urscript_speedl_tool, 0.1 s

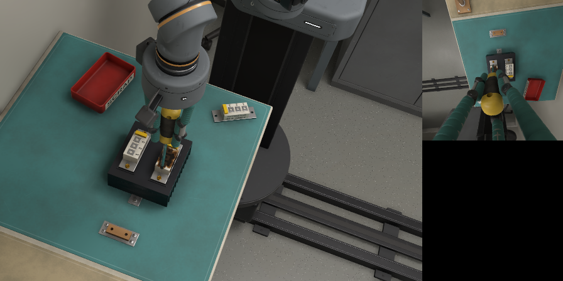R 40 848 567, 1 100 1, -96 1 -29, 28. Base. Camera 1915, 11 83 55, 99 -14 0

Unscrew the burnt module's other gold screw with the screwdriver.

speedl(in_tool([0.010, 0.001, 0.038, -0.03, -0.02, 1.75]), a=5)
rq_move(216)
set_base([0.000, 0.000, 0.00])
